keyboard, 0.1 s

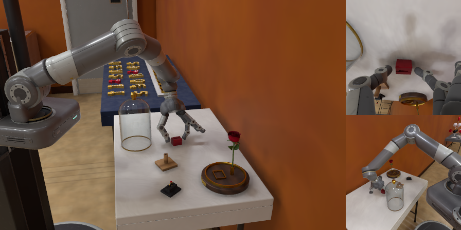R 14 688 1248, 13 93 -35, 94 1 35, 58, tips 0 -41 176, 30 124 157, 0 39 178, -30 122 159. Camera 725, 0 42 91, 100 0 0

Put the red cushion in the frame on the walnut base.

> f2 s1
